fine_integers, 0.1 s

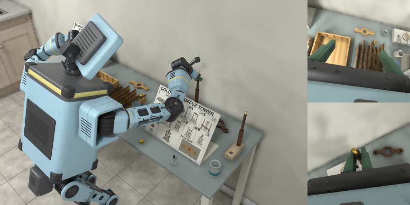R 764 -247 281, 71 -19 -68, -26 -97 0, 13. L 485 349 367, 69 -2 -72, -3 -100 0, 110. Base. Camera -454 -1025 1207, 57 55 -61, 68 -74 -3
76425,-24705,28125,27632,-3647,12025,1306,48547,34893,36726,29018,-402,11640,11000,0,0,0

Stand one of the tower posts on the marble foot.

76564,-24334,28018,27606,-3698,12154,33,48536,34863,36780,29008,-409,11653,11000,2,-4,-1
